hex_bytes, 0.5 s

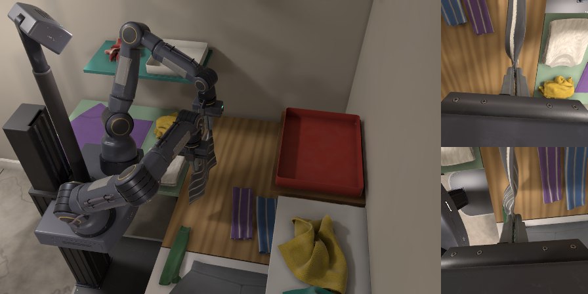R -114 1085 1012, 2 100 4, 98 -1 -22, 2. L -66 1072 1219, 2 100 3, -96 1 29, 3. Base. Camera 2154, -1 70 72, 100 2 0

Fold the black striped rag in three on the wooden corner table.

7EA7E17B88166FD801F697E08368487E1860747F63800800800
